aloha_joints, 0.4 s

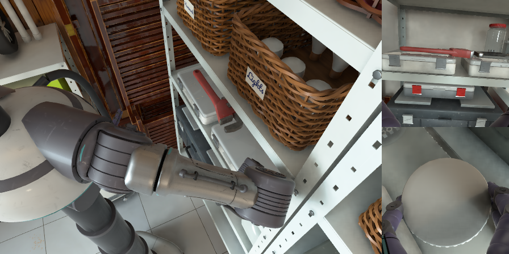R joints 36 75 91 89 19 62 46, 230 -503 80, 16 -70 -69, -98 -21 -1, 69, tips 0 -40 96, 8 40 97, -8 40 97. L joints 36 24 62 62 -103 78 72, 299 45 101, 68 -68 26, -70 -71 0, 83, tips 0 73 79, 8 -73 80, -8 -73 80. Torso joints 684. Camera -135 -371 801, 56 24 -79, 36 -93 -3
[0.628, 0.412, 1.085, 1.082, -1.799, 1.359, 1.253, 1.00, 0.000, 0.073, 0.079, 0.008, -0.073, 0.080, -0.008, -0.073, 0.080, 0.620, 1.315, 1.594, 1.555, 0.328, 1.089, 0.803, 0.83, 0.000, -0.040, 0.096, 0.008, 0.040, 0.097, -0.008, 0.040, 0.097, 0.684]

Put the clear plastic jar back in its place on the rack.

[0.628, 0.412, 1.085, 1.082, -1.799, 1.359, 1.253, 1.00, 0.000, 0.073, 0.078, 0.008, -0.074, 0.079, -0.008, -0.073, 0.079, 0.621, 1.313, 1.593, 1.552, 0.330, 1.088, 0.800, 0.81, 0.000, -0.041, 0.096, 0.008, 0.040, 0.097, -0.008, 0.041, 0.097, 0.684]
